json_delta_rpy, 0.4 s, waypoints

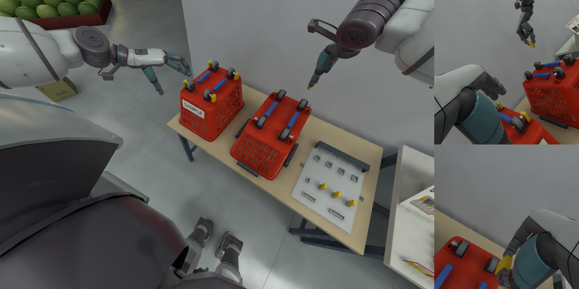R 711 -71 451, 0 1 -100, 99 -17 0, 9, tips 21 38 153, 23 79 154, 9 55 79. L 481 430 416, 31 -29 -91, -68 60 -42, 119, tips 21 14 152, 30 -130 154, 6 -130 154. Base. Camera 107 31 809, 43 23 -87, 47 -88 0

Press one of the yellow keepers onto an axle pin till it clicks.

{"right": {"position": {"x": 56.7, "y": 82.3, "z": -4.5}, "rotation": {"roll": -0.2, "pitch": -0.7, "yaw": -0.5}, "grip": 0.00, "thumb": {"thumb_x": 1.4, "thumb_y": 12.7, "thumb_z": -3.3}, "index": {"index_x": 1.4, "index_y": -12.0, "index_z": -3.3}, "middle": {"middle_x": 0.0, "middle_y": 0.0, "middle_z": -0.1}}, "left": {"position": {"x": 0.5, "y": 0.1, "z": 1.1}, "rotation": {"roll": -0.1, "pitch": -0.1, "yaw": 0.0}, "middle": {"middle_x": 0.0, "middle_y": 0.1, "middle_z": 0.0}}}
